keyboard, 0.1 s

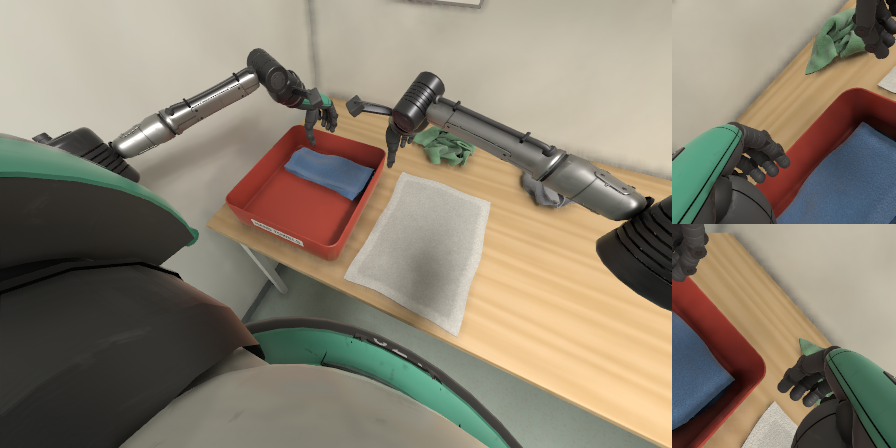R 133 389 459, 2 100 3, 19 -3 98, 56, tips 15 11 124, 21 82 125, 4 83 125, -12 83 122, -27 85 109. L -47 389 540, 3 100 3, -65 4 -76, 57, tips 15 -11 124, 21 -83 125, 4 -82 125, -12 -83 121, -27 -85 109. Base. Head 26 54. Camera 1358, -2 85 53, 100 2 0

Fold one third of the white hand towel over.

B -8 -14 -0.1
